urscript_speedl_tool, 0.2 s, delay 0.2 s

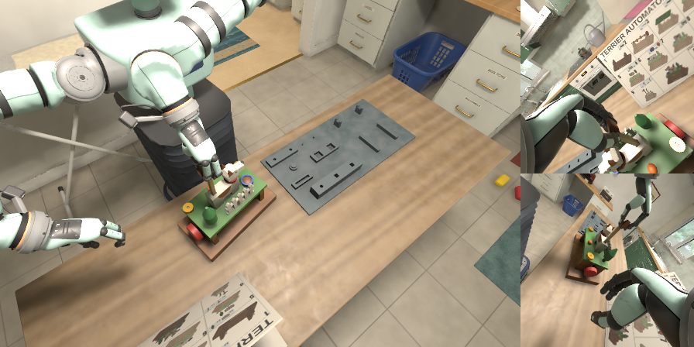R -311 510 172, 0 100 0, 98 0 20, 29, tips 12 18 104, 20 60 105, 5 60 105. L -116 448 294, -3 100 -1, -73 -2 69, 9, tips 13 -27 104, 20 -48 105, 5 -49 105. Base. Camera 699, -1 84 54, 100 1 0

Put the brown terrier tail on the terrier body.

speedl(in_tool([0.000, 0.000, 0.000, 0.00, 0.00, 0.00]), a=5) # right
rq_move(162) # right
set_thumb([0.000, 0.000, 0.000]) # right
set_index([0.000, 0.000, 0.000]) # right
set_middle([0.000, 0.000, 0.000]) # right
speedl(in_tool([-0.005, -0.002, 0.110, 0.00, -0.01, -0.04]), a=5) # left
rq_move(255) # left
set_thumb([0.000, 0.000, 0.000]) # left
set_index([0.000, 0.000, 0.000]) # left
set_middle([0.000, 0.000, 0.000]) # left
set_base([0.000, 0.000, 0.00])
